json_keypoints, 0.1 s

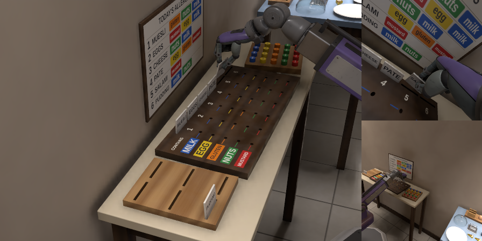R 681 -60 79, 23 4 -97, 97 -3 23, 0, tips 16 39 122, 24 54 121, 7 52 123, -8 28 64, -17 31 56. Base. Camera 278 1260 742, 32 -78 -54, -93 -37 -2
{"arm": {"points": [653.6, -65.2, 195.3, 671.4, -60.1, 76.3, 690.9, -60.7, 80.9], "thumb": [15.7, 38.9, 122.0], "index": [23.7, 54.4, 121.0], "middle": [7.3, 52.1, 122.9], "ring": [-7.7, 28.3, 63.9], "little": [-17.0, 31.3, 56.1]}, "base": [0.0, 0.0, 0.000]}

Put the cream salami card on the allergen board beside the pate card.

{"arm": {"points": [653.3, -64.8, 189.6, 671.0, -59.9, 70.6, 690.4, -60.4, 75.1], "thumb": [16.9, 53.4, 116.1], "index": [22.8, 49.5, 119.7], "middle": [5.5, 42.5, 118.0], "ring": [-7.9, 28.4, 63.6], "little": [-16.6, 31.4, 56.7]}, "base": [0.0, -0.3, 0.000]}
